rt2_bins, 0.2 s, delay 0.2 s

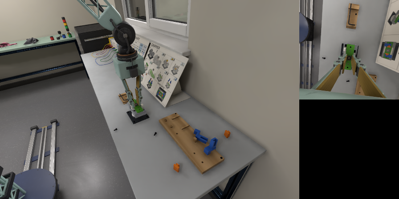R 877 -167 97, 0 -1 -100, 100 1 0, 20. Base. Camera 696 -780 557, 32 75 -58, 89 -45 -8

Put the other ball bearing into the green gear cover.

0 128 128 128 128 128 128 204 128 128 128
